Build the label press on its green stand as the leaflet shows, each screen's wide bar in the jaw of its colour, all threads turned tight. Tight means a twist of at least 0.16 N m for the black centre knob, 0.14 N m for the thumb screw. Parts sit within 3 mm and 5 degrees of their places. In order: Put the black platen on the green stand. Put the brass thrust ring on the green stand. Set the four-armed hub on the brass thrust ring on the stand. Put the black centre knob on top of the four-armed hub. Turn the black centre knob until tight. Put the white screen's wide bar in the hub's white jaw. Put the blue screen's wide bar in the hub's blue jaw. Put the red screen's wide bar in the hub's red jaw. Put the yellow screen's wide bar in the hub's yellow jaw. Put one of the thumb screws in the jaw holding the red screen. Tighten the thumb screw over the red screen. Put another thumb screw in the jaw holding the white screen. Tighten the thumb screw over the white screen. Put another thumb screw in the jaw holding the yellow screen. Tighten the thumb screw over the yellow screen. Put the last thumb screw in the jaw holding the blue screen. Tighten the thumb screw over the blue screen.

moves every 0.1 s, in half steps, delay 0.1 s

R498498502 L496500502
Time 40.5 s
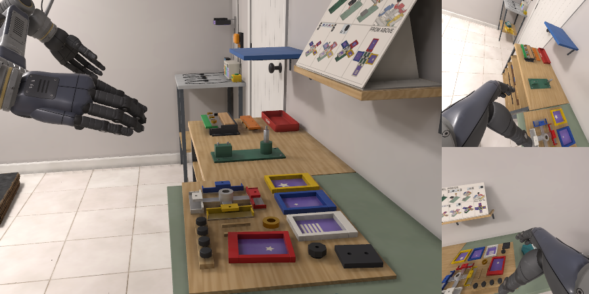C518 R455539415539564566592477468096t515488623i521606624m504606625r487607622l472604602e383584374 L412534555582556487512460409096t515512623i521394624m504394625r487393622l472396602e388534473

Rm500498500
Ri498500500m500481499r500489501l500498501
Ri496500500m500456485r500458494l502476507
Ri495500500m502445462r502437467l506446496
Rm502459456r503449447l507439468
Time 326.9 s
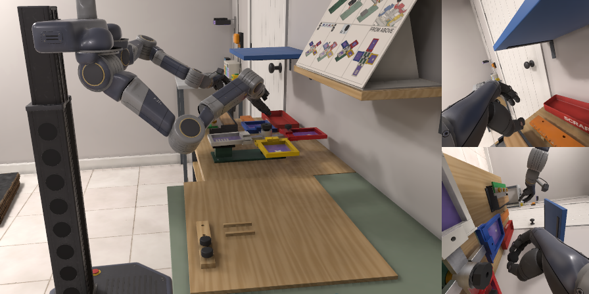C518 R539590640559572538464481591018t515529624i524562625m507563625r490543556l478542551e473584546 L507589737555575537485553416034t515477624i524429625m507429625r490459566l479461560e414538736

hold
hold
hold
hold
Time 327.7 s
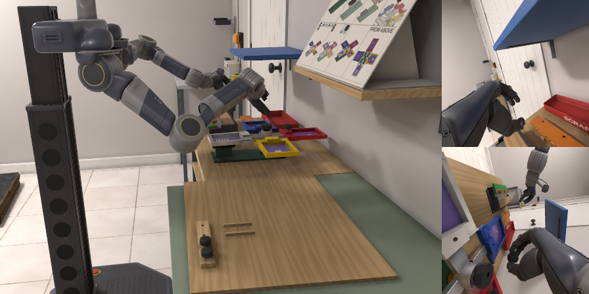C518 R538590640555575537463483591018t515529624i524562625m507563625r490543556l478542551e474582546 L507589737555575537485553416034t515477624i524429625m507429625r490459566l479461560e414538736

R473506479481486523500
R473508477479486525500
R471506477477486525500
R471506475477486525500
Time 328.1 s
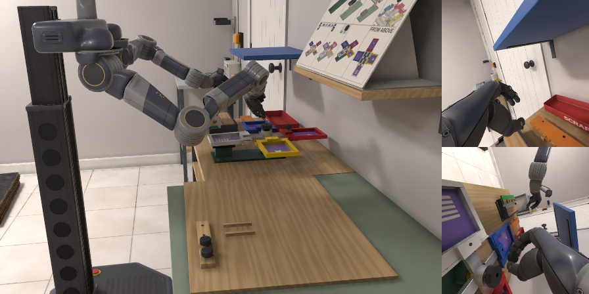C518 R532592636539587529456490589018t515529624i524562625m507563625r490543556l478542551e478575547 L507589737555575537485553416034t515477624i524429625m507429625r490459566l479461560e414538736

R471506477477486525500
R471508477477484525500
R469508478477484525500
R471508477477486525500
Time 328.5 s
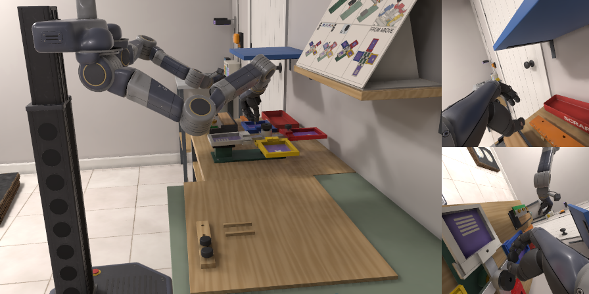C518 R525594630519597516447496585018t515529624i524562625m507563625r490543556l478542551e482569551 L507589737555575537485553416034t515477624i524429625m507429625r490459566l479461560e414538736

R473508479479488523500
R475506481482488518500
R482504486488492514500
R489502491493496509500
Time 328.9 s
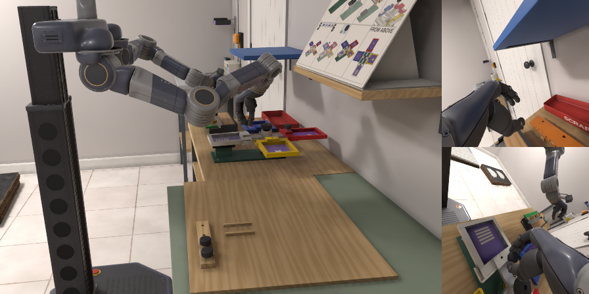C518 R519596626503600503440500580018t515529624i524562625m507563625r490543556l478542551e484565555 L507589737555575537485553416034t515477624i524429625m507429625r490459566l479461560e414538736

R493500495497498504500
hold
Ri498492498m499495498
hold
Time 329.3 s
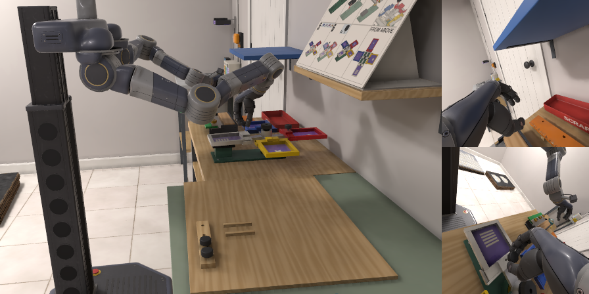C518 R518596625500600500439500579018t515529624i524562626m507563625r490543556l478542551e484564556 L507589737555575537485553416034t515477624i524429625m507429625r490459566l479461560e414538736

hold
hold
R500500496
hold
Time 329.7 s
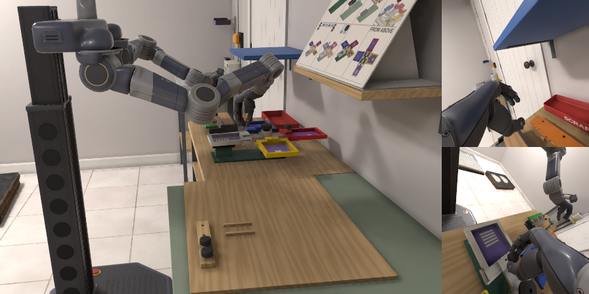C518 R518596625500600500439500579018t516529624i523563626m506563625r490543556l478542551e484564556 L507589737555575537485553416034t515477624i524429625m507429625r490459566l479461560e414538736

R498500496
Rt501513497i499491497
hold
hold
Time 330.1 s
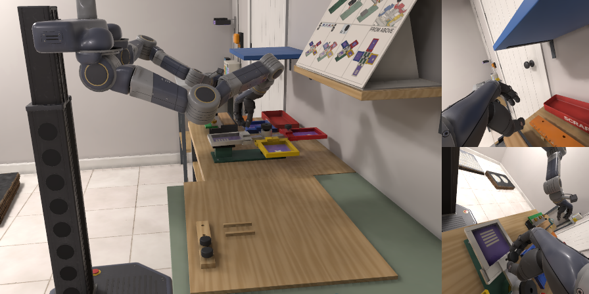C518 R518597625500600500439500579018t515529624i524562626m506563625r490543556l478542551e484564555 L507589737555575537485553416034t515477624i524429625m507429625r490459566l479461560e414538736

R498502498500498500500
R500506500500496500500
R500508500
R498508498
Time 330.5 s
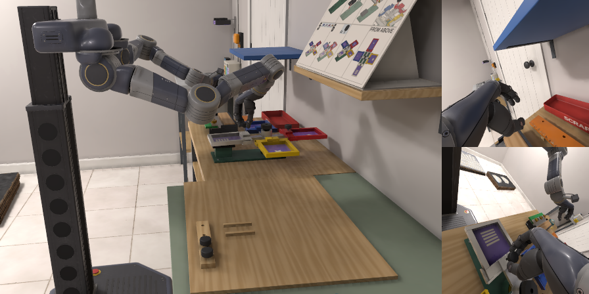C518 R519598625500600500438500578018t515529624i524562626m506563625r490543556l478542551e484564556 L507589737555575537485553416034t515477624i524429625m507429625r490459566l479461560e414538736

R498510498
R498510498500500498500e502498500
R498510498e502496500
R498508496
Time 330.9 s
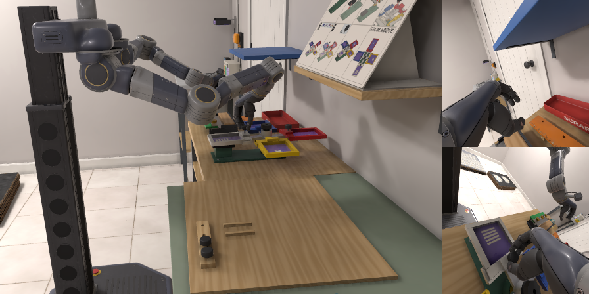C518 R519600625500600500438500578018t515529624i524562626m506563625r490543556l478542551e484565556 L507589737555575537485553416034t515477624i524429625m507429625r490459566l479461560e414538736

R498506496500500500500
hold
R500500498
hold
R500500498500514500500
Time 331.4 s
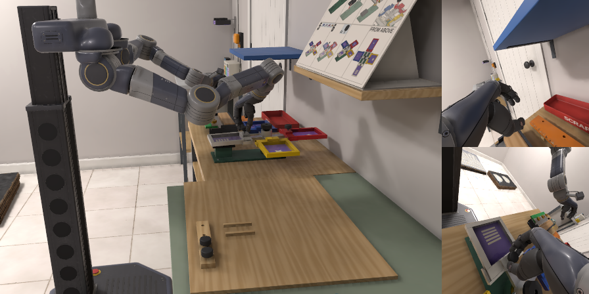C518 R518601625500600500438500578018t515529624i524562626m506563625r490543556l478542551e484565556 L507589737555575537485553416034t515477624i524429625m507429625r490459566l479461560e414538736

R500500498500554500500
R500502496500592500500
R500500496500608500500t500513497e463554426
R500500498502610500500
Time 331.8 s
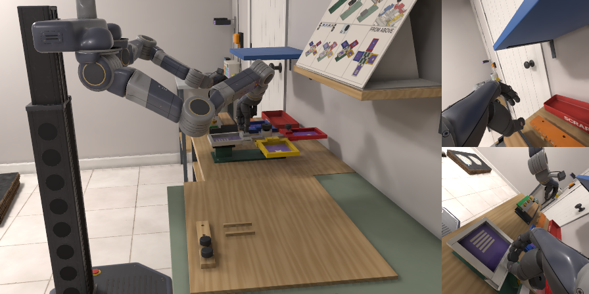C518 R518601625500600499490501599018t515529624i524562626m506563625r490543556l478542551e478574544 L506589737555575537485553416034t515477624i524429625m507429625r490459566l479461560e414538736

R500500500502608498500
R500500500500606498500
R500500500500606500500
R500500500502606500500
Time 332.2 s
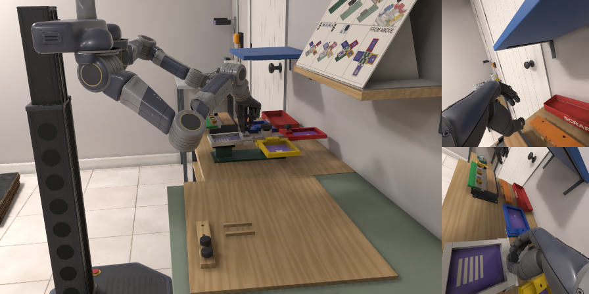C518 R518601625500600499564501577018t513529625i524561625m506563625r490543556l478542551e474580540 L506589737555575537485553416034t515477624i524429625m507429625r490459566l479461560e414538736

R500500498502608500500e507504543
R500500498500610500500t503513496
R500500500500610500500t504514496
R500500500500606498500e517486591
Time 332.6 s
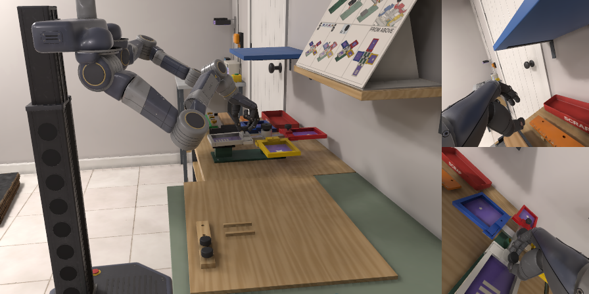C518 R519601625499600501600501507018t513529624i524561625m506563625r490543556l478542551e476581553 L507589737555575537485553416034t515477624i524429625m507429625r490459566l479461560e414538736

R500500498498586498500
R500500498498564500500
R500500496500552502500e506486548
R500500498500550500500t504513497e524452529
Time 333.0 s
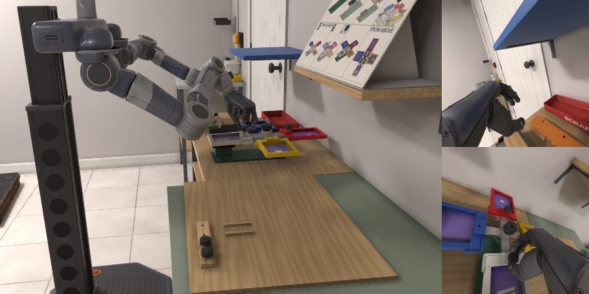C518 R519601625500600500589500455018t513529624i524561625m506563625r490543556l478542551e477578566 L507589737555575537485553416034t515477624i524429625m507429625r490459566l479461560e414538736

R500500498500538500500t502506499i499497499m500498499e532436512
R500500496500520500500t500499500i500501500m500501500e521456504
R500500496500500502500t500499500i500502500m500502500
R498500496500480502500t500498500i500503500m500503500
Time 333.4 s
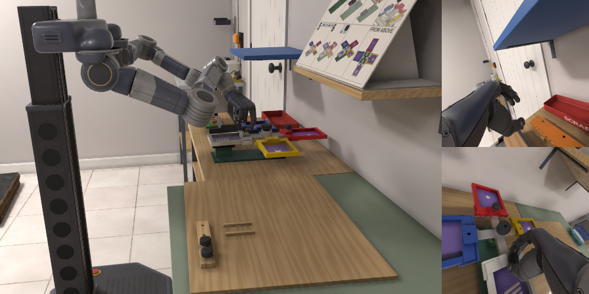C518 R519601625500600500581500441021t513527625i524562625m506564625r490543556l478542551e482569567 L507589737555575537485553416034t515477624i524429625m507429625r490459566l479461560e414538736

R496500497500450500500t500497500i500504500m500504500
R498500496500418500500t501496500i500506500m500504500r500498502l500499502e500502421
R498498496500400500500t501498500m500503500r500499504l500499503
R498498496500396500500t502500500r500498507l501498506
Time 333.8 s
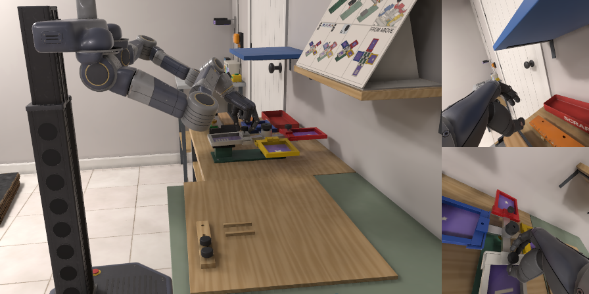C518 R519601625500600500600500491030t514523625i524568625m506568625r490542558l478541552e481570552 L507589737555575537485553416034t515477624i524429625m507429625r490459566l479461560e414538736

R498498498500394500500l500499504e483500407
R498498500502394500500r500500504l500500503
R498498498502398502500r500500502l500500502
R500498498502402500500r500500502e490486455
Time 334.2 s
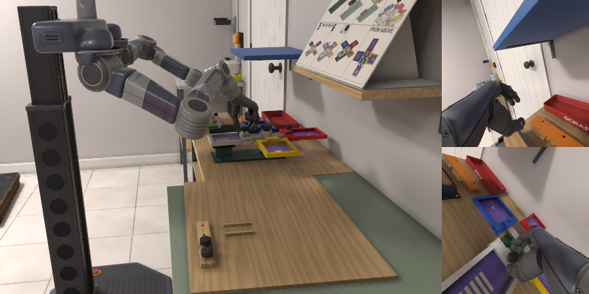C518 R518602625499600499577501563030t515524625i524569625m506569625r490541563l478540557e478570535 L507589737555575537485553416034t515477624i524429625m507429625r490459566l479461560e414538736

R502496498502406500500
R502496498502408500500r500500502l501500501
R500496498502408502500r500499501
R500498498500404500500r500499501
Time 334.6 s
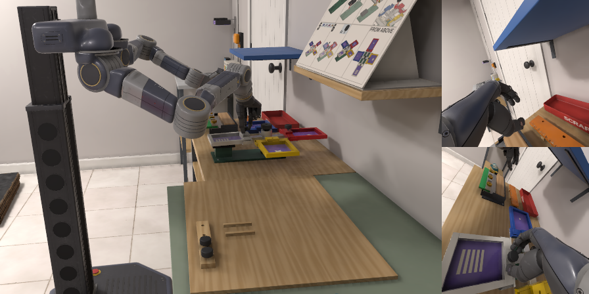C518 R519601625499600499519501598030t515524625i524569625m506569625r490541566l478540559e479567534 L507589737555575537485553416034t515477624i524429625m507429625r490459566l479461560e414538736

R500500500500400500500t500505500i500496500m500498501l500499501e528476561
R498500500502396500500t500506500i500495500m500496501
R498498500502400500500t500506500i500495500m500495500
R498496498502434500500t500505500i500500499m500494500
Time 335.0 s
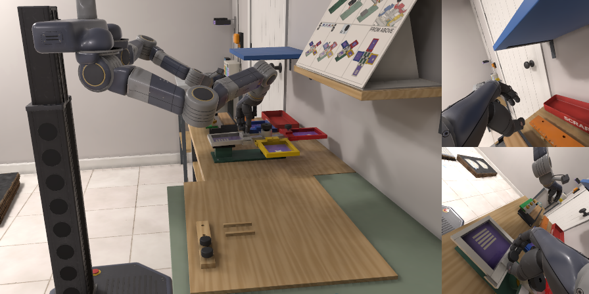C518 R519601625500600500447500585022t515529625i524566626m506565626r490540566l478539559e484562550 L507589737555575537485553416034t515477624i524429625m507429625r490459566l479461560e414538736

Rt500500499i500501500m500494500
R498498496500496498500t500503499i500498499m500499499
Rt500508498i499495500m500498498r500500499l501500499
Rr500500497l501500497
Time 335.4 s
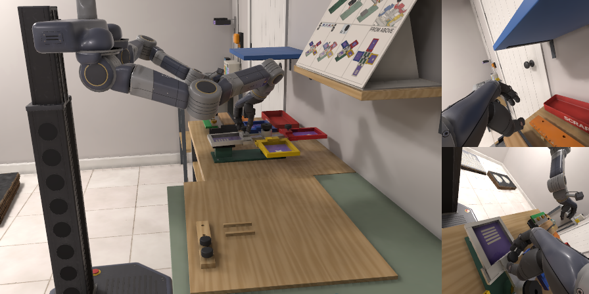C518 R519601625500600500438500578020t515529625i524565625m506564625r490540566l478539559e485560553 L507589737555575537485553416034t515477624i524429625m507429625r490459566l479461560e414538736

R500500498500506500500t500509498i499496499m500497498
R500500498500542500500t501509498i500495499m500496499r500500497l501500497e491514461
R500500496500582500500t501510497m500496498r500500497l501501498
R499500494500600500500t501510497i499494498m500495498l501501498e471530415
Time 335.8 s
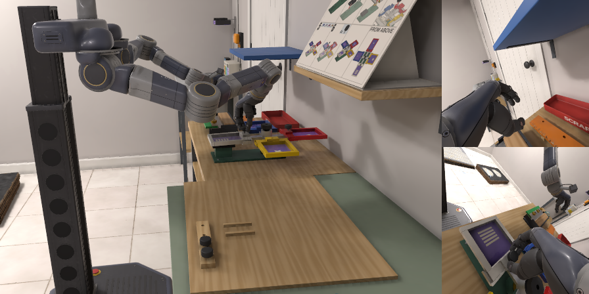C518 R519601625500600499464501593019t515531624i524565626m506564625r490540562l479539556e483563545 L507589737555575537485553416034t515477624i524429625m507429625r490459566l479461560e414538736

R500500496500602500500t501511497i498493498m500494498r500500497l500500498
R498500498500598500500t502512497i498492498l500500498
R498500498502594500500t502513496r500501497l500500498e480520468
R498500498502594500500l500501498
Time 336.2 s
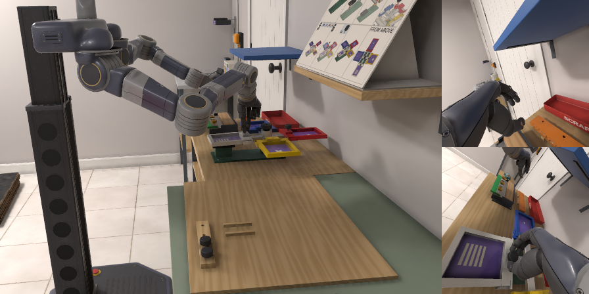C518 R519601625500600499536501593018t515530624i524564626m506563625r490540559l479540553e478568532 L506589737555575537485553416034t515477624i524429625m507429625r490459566l479461560e414538736

R500500498500592500500i499493498r500501498
R500500498500592500500
R500500500500600500500r500501499l500501499e518498546
R500500500500608500500
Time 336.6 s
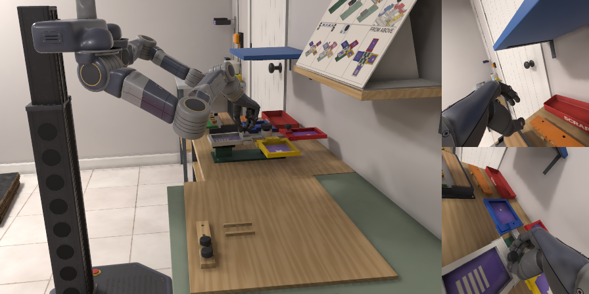C518 R519601625499600500588501548018t514530624i524564625m506563625r490541557l478541552e479569537 L507589737555575537485553416034t515477624i524429625m507429625r490459566l479461560e414538736

R500500498500610500500
R500500498500610500500r500501499e521494602
R500500498498612500500
R500500498498606500500t503511498i499495499m500497499
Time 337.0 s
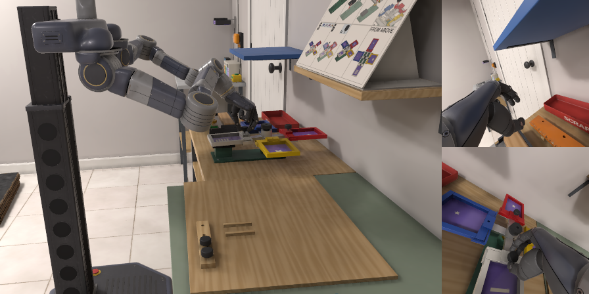C518 R518601625500600501595501469018t514529624i524563625m506562625r490542556l478541551e483568557 L507589737555575537485553416034t515477624i524429625m507429625r490459566l479461560e414538736

R500498498498572500500t501505499i500498499m500499499
R500498498498530500500t501500500i500501500m500501500r500499501e502490530
R500500496500496500500t501498500i500503500m500502500
R500500496500474500500t501497500i500504500m500503500
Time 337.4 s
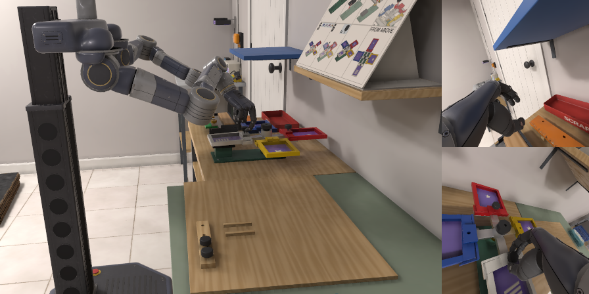C518 R519601625500600500582500443022t513527625i524564625m506564625r490541557l478541551e483568565 L507589737555575537485553416034t515477624i524429625m507429625r490459566l479461560e414538736

R500500498500442502500t501497500i500505500m500504500
R498500498500412502500t500497499m500504500e498500416
R498498496500396500500
R496498497500394500500t500499500r500500502l500500502
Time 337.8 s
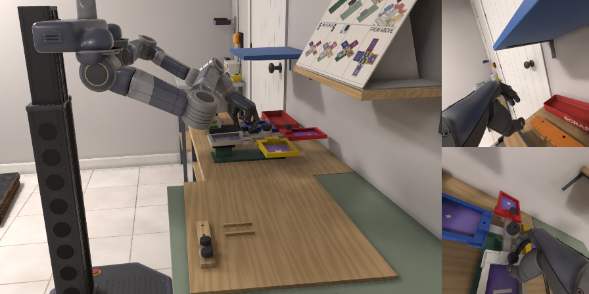C518 R519601625499600500600501497030t514524624i524569625m506568625r490541557l478541551e482568549 L507589737555575537485553416034t515477624i524429625m507429625r490459566l479461560e414538736

R496500498500394500500t501500500m500501500r499501504l500499503e479504412
R498500498500394500500r500499505l501498506
R500498498502400500500r500499503e485486439
R500496498502406502500r500500502l500500503
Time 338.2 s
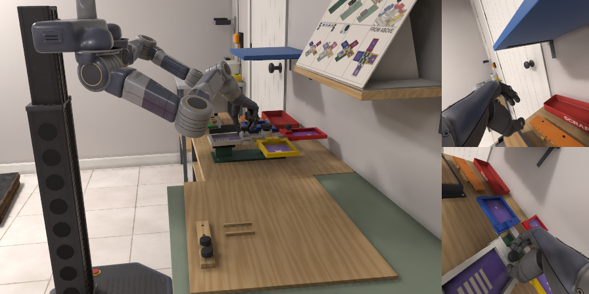C518 R518602625500600499574501568030t515524624i524569625m506569625r490540562l479539557e478567533 L507589737555575537485553416034t515477624i524429625m507429625r490459566l479461560e414538736

R500496498502408502500r500500502l500500502
R500498498502408500500l500500502e505496505
R502500498502406500500r500499503
R500498498502402500500r500500502
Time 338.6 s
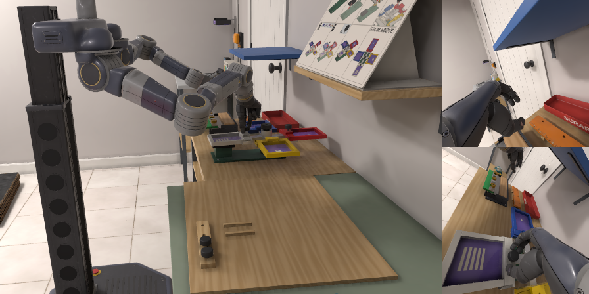C518 R519601625500600499514501599030t515524624i524569625m506569625r490540564l478539559e479566534 L507589737555575537485553416034t515477624i524429625m507429625r490459566l479461560e414538736

R498498500502400500500t500504500i500495500m500496500r500500502
R498498500500396500500e533464587
R498498500500406500500i500495500m500496500
R498498498502446500500t500503500i499500500m500501500
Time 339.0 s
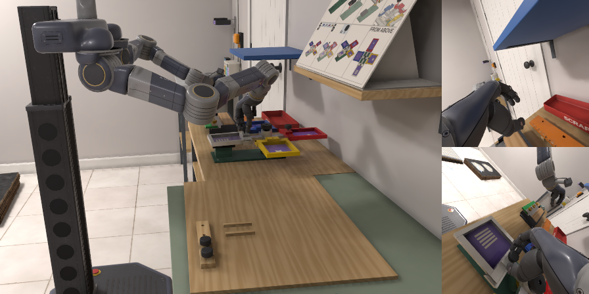C518 R519601625500600500443500582023t515528624i524565625m506565625r490540566l478539559e485560550 L507589737555575537485553416034t515477624i524429625m507429625r490459566l479461560e414538736

Rt500503500
R500498496t500502500i500498500m500499500
Rt501506499i500495499m500495499r500500498l501500499
Rt501509497i499493498m500494498r500500497l501500497
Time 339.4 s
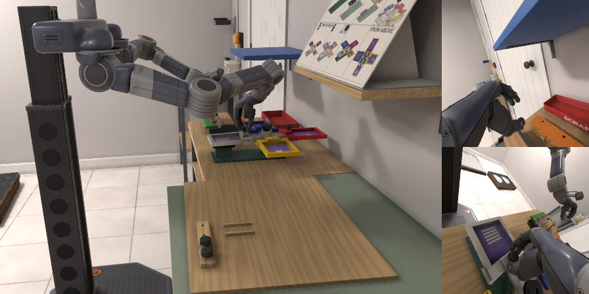C518 R519601625500600500438499578021t515529624i524565626m506565625r490540566l479539559e485559553 L507589737555575537485553416034t515477624i524429625m507429625r490459566l479461560e414538736

R498500498498514498500t501505498i499496498m500497499
R498500496498554498500t500506498i499496499r500500497e487518445
R500500496500590500500r500500497l500500498
R499500494502602500500t501507498i499495499l500500498
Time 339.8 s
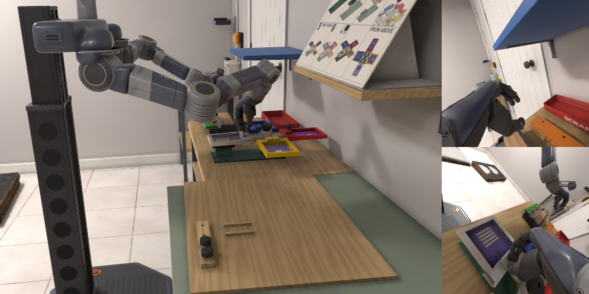C518 R519601625500600499469501595019t515530623i524564625m506564625r490540562l479540556e483563543 L507589737555575537485553416034t515477624i524429625m507429625r490459566l479461560e414538736

R498498496502602500500t502509498i499494499m500497499r500500497l500501498e473516431
R498498498502596500500t502510498m500496499l500501498
R498500500502592500500i499493499m500495499r500501497l500501498e485512474
R498500500500592500500t502511497i499493498l500501498
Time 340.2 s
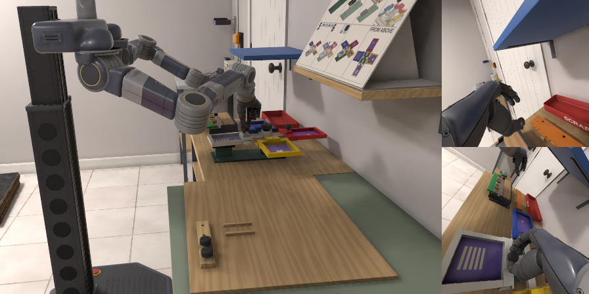C518 R519601625500600500540500592019t515530624i524563626m506563625r490540559l479541553e478566531 L507589737555575537485553416034t515477624i524429625m507429625r490459566l479461560e414538736

R498500500500592500500r500501498l500501498
R498500500500594500500
R498500498500600500500e521498554
R498500500500608500500r499501499
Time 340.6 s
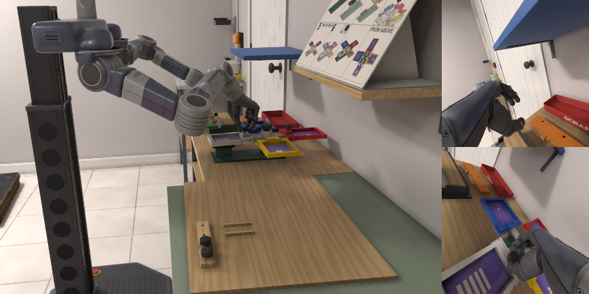C518 R518601625500600500590500544018t514530624i524563625m506563625r491541557l478542551e480566537 L507589737555575537485553416034t515477624i524429625m507429625r490459566l479461560e414538736

R500500500500610500500e524496596
R500500500500610500500
R500500498498612500500e512492611
R500500498498598502500t502508498i500496499m500497499
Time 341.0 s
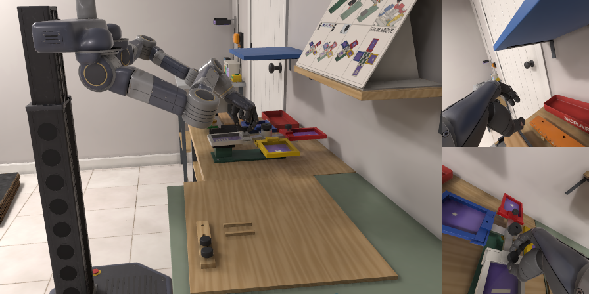C518 R518601625500600501593500464018t514529624i524563625m506562625r490542556l478542551e484566558 L506589737555575537485553416034t515477624i524429625m507429625r490459566l479461560e414538736

R500498498498560500500t501502500i500499500m500499500
R498500496498520500500t500499500i500502500m500501500
R497500494500490502500t501498500i500503500m500503500
R499500494500464502500t501497500i500504500m500504500
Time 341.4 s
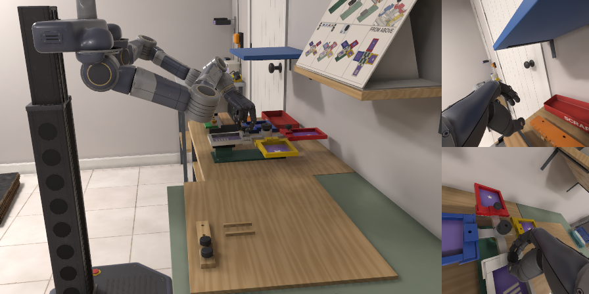C518 R518601625500600500583500445022t514527624i524564625m506564625r490542556l478542551e483566564 L507589737555575537485553416034t515477624i524429625m507429625r490459566l479461560e414538736

R500500496500432500500i500504500m500504500e502498435
R498498498500406500500
R496498497500396500500
R498498496500394500500i500501500m500502500r500499502l500500502e482498403
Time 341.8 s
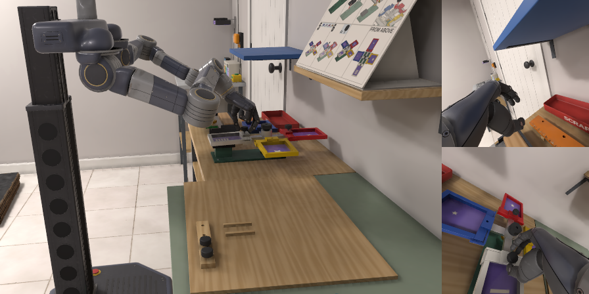C518 R519601625500600500600500504028t515525624i524568625m506568625r490542556l478542551e482566547 L507589737555575537485553416034t515477624i524429625m507429625r490459566l479461560e414538736

R498500496500394500500i500501500r500499506l500499503
R498498498500398500500r500500505
R500498498502404502500r500500503l501498505e486486447
R502498498502410502500r500500502
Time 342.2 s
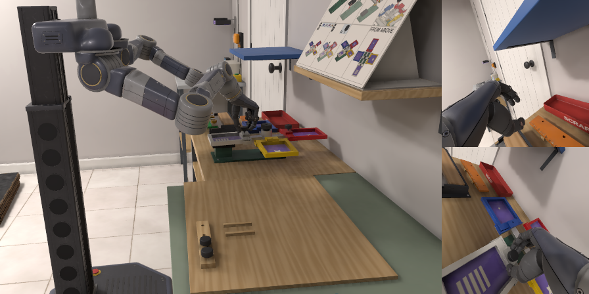C518 R518602625500600499570501572029t515525624i524569625m506569625r490541562l478540555e479565532 L507589737555575537485553416034t515477624i524429625m507429625r490459566l479461560e414538736

R502498498502412500500r500500502l500500503
R500498498502412500500r500500502l500500502
R500498498502410500500r500500502
R500500498500404500500
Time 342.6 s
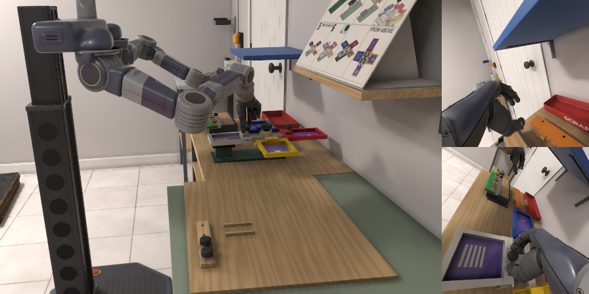C518 R519601625500600499511501599030t515525624i524569625m506569625r490541564l478540559e479564534 L507589737555575537485553416034t515477624i524429625m507429625r490459566l479461560e414538736

R498500500500400500500t500504500m500496500r500499502l501500501e529478571
R498498500500396500500
R498496498502412500500t500504500m500496500
R498498498502452500500t500504500m500501500
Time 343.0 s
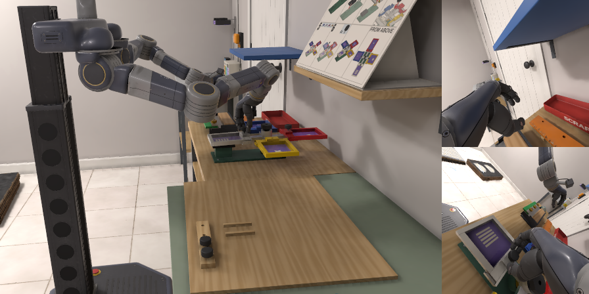C518 R519601625500600500443500582024t515528624i524569625m506566625r490540566l479539559e485559550 L507589737555575537485553416034t515477624i524429625m507429625r490459566l479461560e414538736

hold
R498498496500498498500t500501500i500499500m500499500
Rt501505498i499496499m500495499r500500498l500500499
Rt501510497i499494499m500493498r500500497l500500497
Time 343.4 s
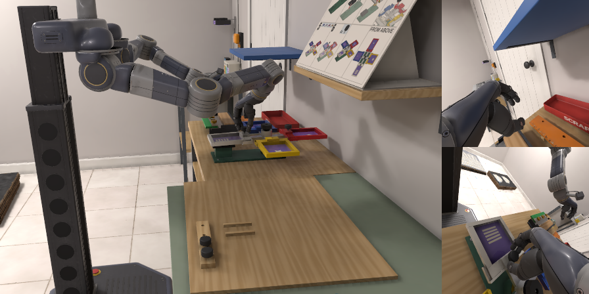C518 R519601625500600500437500578022t515530624i524568625m506566625r490540566l479539559e485558552 L507589737555575537485553416034t515477624i524429625m507429625r490459566l479461560e414538736

R500500498500518500500t501505499i500498500m500496499
R500500498498560500500t500503499m500497499r500500497l501500497e485520441
R498500496500594500500t500504499r500500497
R497500494502602500500t501505498i499498499m500496498l501501498e471522415
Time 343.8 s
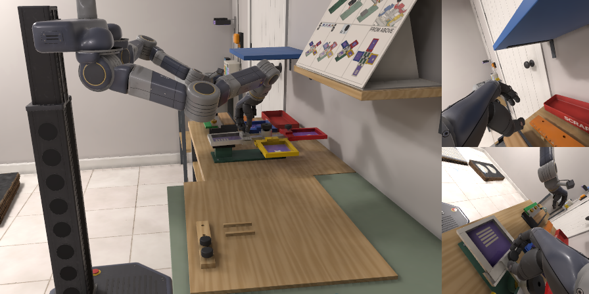C518 R519601625500600499472501596020t515531624i524567625m506565625r490540562l479540556e483562541 L507589737555575537485553416034t515477624i524429625m507429625r490459566l479461560e414538736

R498498496502600500500t501507498i499497499m500495498r500500497l500500498
R498500498500594500500t501508498i499496499l500500498
R498498500500590500500t501506499i500497500r500501497l500500498e489504475
R498498500500590500500t501508498i500497499l500501498
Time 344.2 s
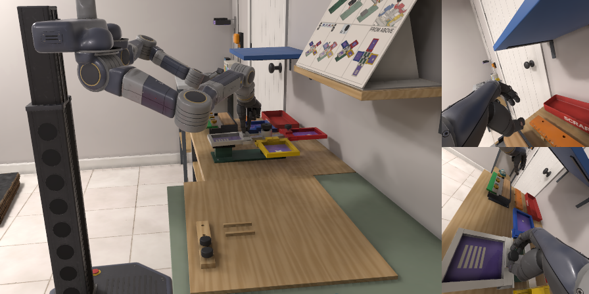C518 R518601625500600499541501591020t515531623i524566625m506565625r490540559l479540553e478563531 L507589737555575537485553416034t515477624i524429625m507429625r490459566l479461560e414538736

R498498500502590500500t501509498i499497499r500501498
R498498500502590500500i499497499r500501499l500501499
R498500500500598500500t502511497i499495499m500494498r500501499l500501499
R500500500500606500500e526496577
